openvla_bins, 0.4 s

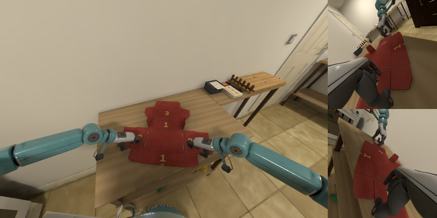R 167 224 575, -8 68 73, -81 -47 35, 26, tips 16 19 107, 16 75 107, 6 44 75. L -171 204 596, 9 69 72, -90 37 -24, 26, tips 17 -18 107, 16 -75 108, 6 -44 74. Base. Camera 584, 0 -72 -69

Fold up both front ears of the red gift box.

129 138 128 128 128 128 69 128 128 128 128 128 128 128 128 128 127 138 128 129 129 129 69 128 128 128 128 128 128 128 128 128 128 128 128
